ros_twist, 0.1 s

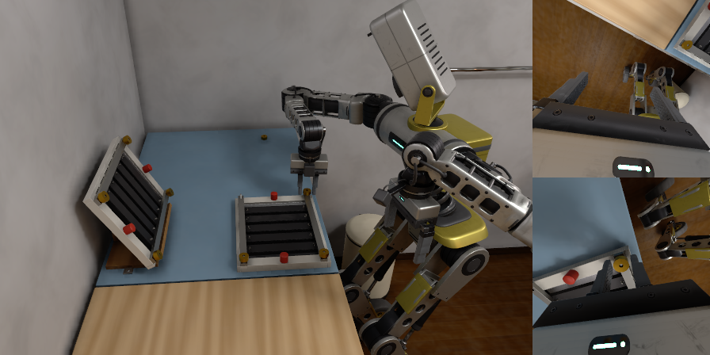R 304 -169 49, 0 0 -100, -93 37 0, 33. L 300 299 222, 0 0 -100, -7 -100 0, 110. Base. Camera 805 870 818, -28 -80 -53, -94 33 0

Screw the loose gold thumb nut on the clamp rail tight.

right_twist: {linear: {x: 0.000, y: 0.000, z: 0.000}, angular: {x: 0.00, y: 0.00, z: -1.97}}
right_gripper: {position: 0.019}
left_twist: {linear: {x: 0.000, y: 0.000, z: 0.000}, angular: {x: 0.00, y: 0.00, z: 0.00}}
left_gripper: {position: 0.110}
cmd_vel: {linear: {x: 0.000, y: 0.000}, angular: {z: 0.00}}
